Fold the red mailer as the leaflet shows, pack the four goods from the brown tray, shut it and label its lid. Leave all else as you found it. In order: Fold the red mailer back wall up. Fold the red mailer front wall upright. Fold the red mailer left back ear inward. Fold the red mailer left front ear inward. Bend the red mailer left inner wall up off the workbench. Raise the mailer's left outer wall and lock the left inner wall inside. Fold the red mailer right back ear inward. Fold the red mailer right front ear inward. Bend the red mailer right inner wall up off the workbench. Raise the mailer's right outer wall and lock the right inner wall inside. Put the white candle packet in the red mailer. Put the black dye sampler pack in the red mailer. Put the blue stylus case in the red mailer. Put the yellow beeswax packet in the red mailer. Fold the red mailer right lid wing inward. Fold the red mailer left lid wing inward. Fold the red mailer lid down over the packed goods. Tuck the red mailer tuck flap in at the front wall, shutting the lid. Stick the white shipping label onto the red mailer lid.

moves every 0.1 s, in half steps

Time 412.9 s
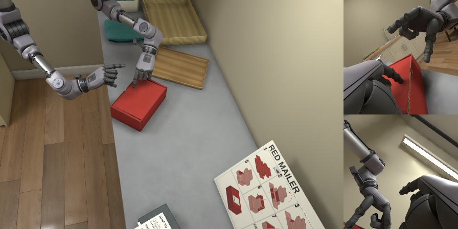C553 R467706455588537530535407510071t515488623i526605624m505544574r489540566l473537559e359676478 L489722466489595471515530594067t515512623i525404626m505456574r489460566l473462560e437673550

R495510484500498504500 L494514503
R494514480500498504500 L494510503i499505501
R496518474500496504500 L494506503i499506501
R499520470498496504500 L498486504
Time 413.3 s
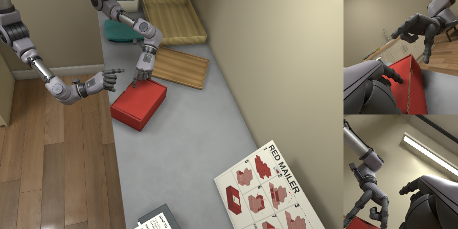C553 R466710450586539532538408511071t515488623i526605624m505544574r489540566l473537559e361675473 L489722467488595471515531594067t515512623i525404627m505456574r489460566l473462560e437673550

R501520470 L503466510
R504520474500498502500 L511450511i500500501
R506516475 L513450507i501490498
L506468503i501488497
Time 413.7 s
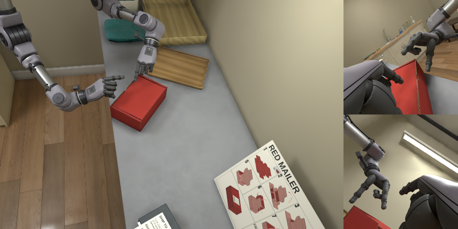C553 R467714444585540533539408512071t515488623i526605624m505544574r489540566l473537559e366673466 L490712468489595472515529594067t515512623i525403627m505456574r489460566l473462560e437674550

R500502496
Li501493498
hold
hold
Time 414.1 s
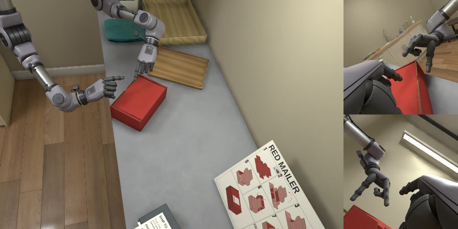C553 R467714444585540533539409512071t515488623i526605624m505544574r489540566l473537559e366673465 L490712469488595472515529594070t515512623i526397625m505456574r489460566l473462560e437673550

hold
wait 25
Rm500500505
Rm500503523
Rm500525543
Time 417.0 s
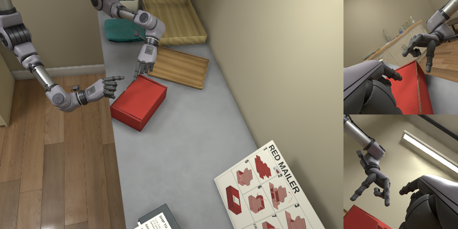C553 R467714444585540533539409512071t515488623i526605624m505543583r489540566l473537559e366673465 L490712469488595472515529594071t515512623i526395625m505456574r489460566l473462560e437673550

Rm500551544
Rm500558526
Rm500535506
Rm500517499
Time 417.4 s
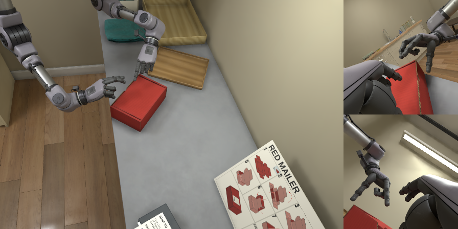C553 R467714444585540533539409512096t515488623i526605624m505601626r489540566l473537559e366673465 L490712469488595472515529594071t515512623i526395625m505456574r489460566l473462560e437673550

Rm500506499
hold
hold
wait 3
R507500493494510505500t500506501i500495501m500498500 L505494506504502502500
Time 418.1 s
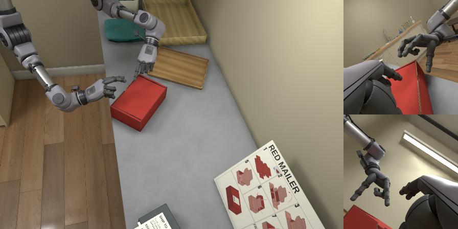C553 R467714444585540533539409512096t515488623i526605624m505606625r489540566l473537559e366673465 L490712469488595472515529594071t515512623i526395625m505456574r489460566l473462560e437673550

R513500487491520511500t500509501i499492501m500495500 L509486509508502501500
R515500485491522511500t500511501i499489501m500491500 L511484511510502501500
R516498480491522511500t500511500i499490500m500490500 L509484511510502503500
R520500474491520511500t500511500i499490500m500489500 L509484509510502503500
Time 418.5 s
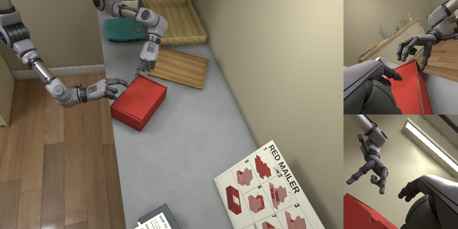C553 R470714440586549517548413511080t515500624i525593626m505597625r489540566l473537559e363675471 L492709471486597479517523596071t515512623i526395625m505456574r489460566l473462560e440673549

R522502472489520511500t500511500i499490500m500489500 L509484509510504503500
R523502468489518513500t500512500i499489500m500489500 L509484509510504503500
R525504464491518513500t500512500i499489500m500489500 L509484511510502503500
R527504462491516511500t500511500i499489500m500489500 L509484509510502501500
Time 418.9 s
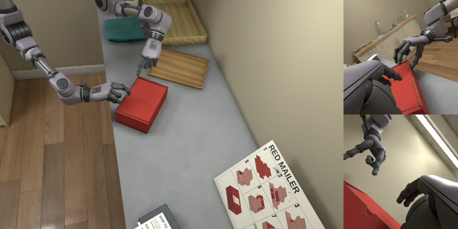C553 R474715433582557503556418510057t515511624i524581626m505585625r489540566l473537559e365675473 L494706473484598486518517597071t515512623i526395625m505456574r489460566l473462560e443672548

R525506462493512509500t500498500i500495500m500489500 L509486509510502503500
R525506460i500496500m500495500 L509484509508502503500
R524504458498502502500t499499500m500501500 L509484511510504503500
R524504454t500510499i500495499m500499499r500500499l500500499 L509484511510504503500
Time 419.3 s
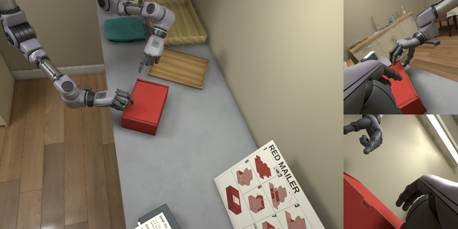C553 R480716423579561495561421509047t516512624i523573626m505575625r489540566l473537559e371673467 L496702476482598495520509598071t515512623i526395625m505456574r489460566l473462560e447670546

R524504452r500500498 L509486509510502503500
R522504458t500509499i500497499m500497499r500500497l500500498 L509486509510502501500
R515502465t500505500i500497500m500497500 L509486509510502501500
R496500474t500504500i500497500m500497500l500501499 L509488509508502501500
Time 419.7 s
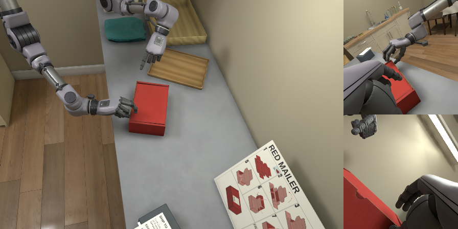C553 R485717414579561495561421510032t516523624i522569625m505573624r489540564l473537557e379667457 L498699479481598502521502598071t515512623i526395625m505456574r489460566l473462560e450669544

R474498482502498500500t500504500i500500501m500497500r500501499l500501499 L505492506504502502500
R451496486502494498500t499497501i500505501m500501501r500500503l500500502 L500496504502502502500
R436496485502492498500r500500503
R424496483504490498500
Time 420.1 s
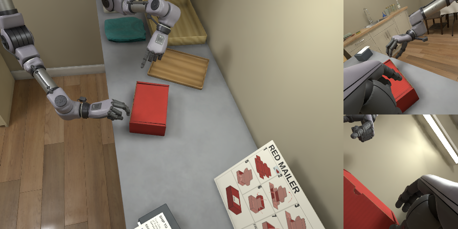C553 R475716410580560499560421511033t515523625i523571626m505572625r489540566l473538559e372668455 L498698480480598505523500597071t515512623i526395625m505456574r489460566l473462560e451668544

R418498483506490497500t500498500l500500501
R405498488506488497500
R393500497506484497500
R386500508506482497500
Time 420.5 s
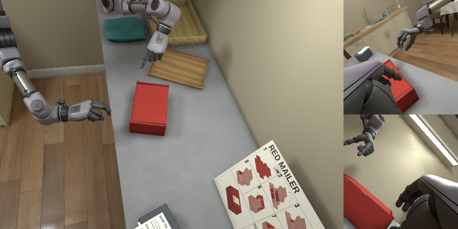C553 R458716408580559507558419513036t515521625i523572626m505572625r489540566l473538559e357668451 L498698480480598505523500597071t515512623i526395625m505456574r489460566l473462560e451668544

R389500514508482497500
R391500522508482497500
R394500525508482495500
R392500528508482495500
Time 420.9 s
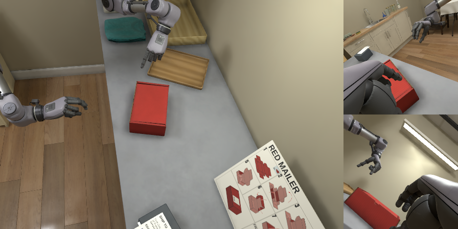C553 R431715414580556522554417516036t515521625i523572626m505572625r489540566l473538559e340666450 L498698480480598505523500597071t515512623i526395625m505456574r489460566l473462560e451668544

R392502528508482497500
R394502531508482497500
R402502531508482497500
R441500517
